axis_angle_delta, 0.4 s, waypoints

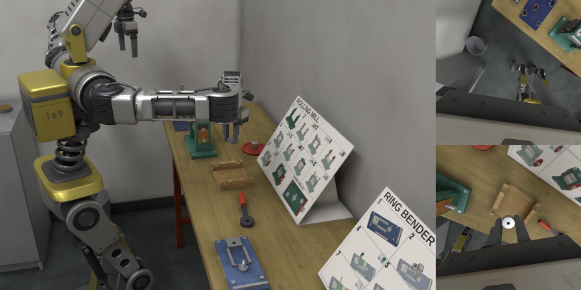R 467 -193 142, 0 -1 -100, 37 -93 1, 26. L 339 342 343, 0 0 -100, 0 -100 0, 110. Base. Camera -307 -1277 815, 49 74 -46, 83 -55 1

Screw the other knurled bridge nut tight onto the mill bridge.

right position: 0.9 10.2 4.3; rotation: 0.02 0.00 1.00 19.7; gripper: 2.3
left position: 0.0 0.0 0.0
base: 0.0 0.0 0.0
